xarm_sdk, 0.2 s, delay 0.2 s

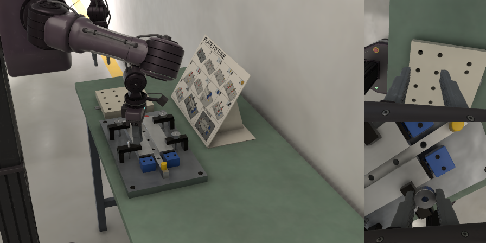R 307 -128 124, 0 0 -100, -43 -90 0, 29. L 302 416 166, 0 0 -100, 100 6 0, 42. Base. Camera 3 -1433 963, 28 82 -50, 94 -33 0
right.set_servo_cartesian([307.0, -127.6, 123.7, 180.0, 0.3, -25.5])
right.set_gripper_position(224)
left.set_servo_cartesian([301.8, 416.3, 166.0, -179.9, -0.3, 93.4])
left.set_gripper_position(325)
base.move(0.0, 0.0, 0.0)

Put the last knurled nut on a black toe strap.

right.set_servo_cartesian([298.9, -99.0, 119.0, 179.9, 0.2, -19.3])
right.set_gripper_position(0)
left.set_servo_cartesian([301.7, 416.3, 165.9, -179.9, -0.3, 93.5])
base.move(0.1, 0.0, 0.0)
